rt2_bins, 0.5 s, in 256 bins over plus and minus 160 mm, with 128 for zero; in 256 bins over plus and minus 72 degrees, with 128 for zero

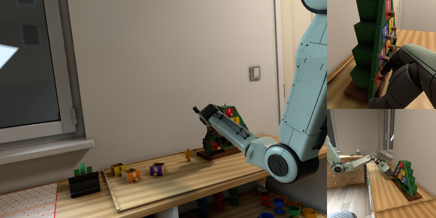R 324 -576 90, 35 -50 -79, -82 -58 0, 41, tips 19 15 148, 19 97 150, 8 53 89, -13 48 80. Base. Camera 372 508 391, 16 -98 -10, -98 -15 -10

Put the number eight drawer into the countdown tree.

0 141 153 129 128 127 124 153 128 126 128 128 131 128 128 128 128 128 128 128 128 128 128
